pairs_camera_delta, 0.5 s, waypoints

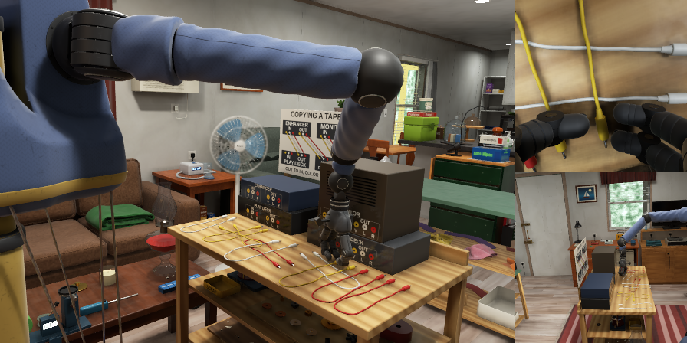R 253 290 1297, -2 98 18, -31 -17 93, 22, tips 0 -23 159, 15 21 160, -15 21 160. Base. Camera 1319, 3 -98 -18

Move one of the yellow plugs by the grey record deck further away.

position x=-1 y=+13 z=+2 rotation rx=+0.0 ry=-0.1 rz=+0.0 grip=+1 index index_x=+0 index_y=+0 index_z=+0 middle middle_x=+0 middle_y=+0 middle_z=+0 | base forward=+0 left=+0 turn_left=+0.0
